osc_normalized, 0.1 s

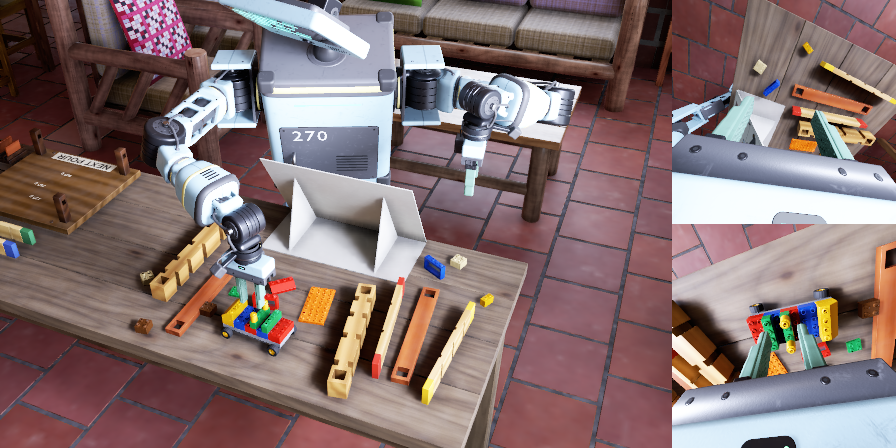R 590 -171 136, 3 0 -100, -45 -89 -1, 34. L 380 338 313, 1 -1 -100, 97 -26 1, 75. Base. Camera 1844 61 1244, -81 -2 -58, -1 100 -2

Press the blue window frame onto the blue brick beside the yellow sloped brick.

[0.000, 0.000, 0.000, 0.000, 0.000, 0.000, 0.37, 0.000, 0.000, 0.000, 0.000, 0.000, 0.000, -0.35, 0.007, 0.044, 0.013]
